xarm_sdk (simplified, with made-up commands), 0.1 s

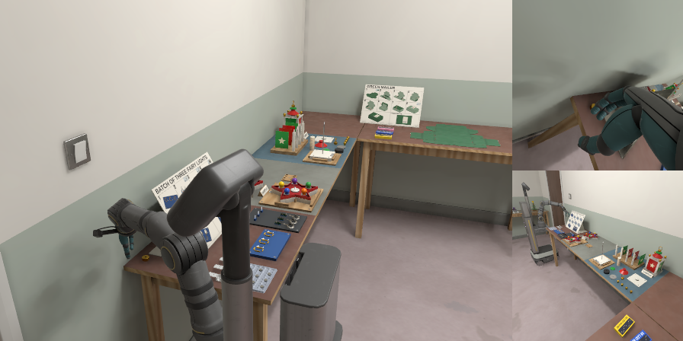R 477 -258 910, 0 0 -100, 50 -87 0, 37, tips 13 15 104, 20 64 105, 6 64 105. Base. Camera -287 709 1640, 31 -88 -37, -94 -33 -1
arm.set_servo_cartesian([477.0, -258.2, 909.8, 180.0, -0.2, 29.9])
arm.set_gripper_position(392)
arm.move_thumb(12.9, 14.6, 104.2)
arm.move_index(20.1, 64.3, 105.4)
arm.move_middle(5.6, 64.4, 105.2)
base.move(0.0, 0.0, 0.0)

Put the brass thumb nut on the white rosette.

arm.set_servo_cartesian([480.5, -269.1, 904.8, 180.0, -0.2, 29.9])
arm.set_gripper_position(389)
arm.move_thumb(12.7, 14.4, 104.1)
arm.move_index(19.6, 64.3, 105.1)
arm.move_middle(5.4, 64.3, 104.7)
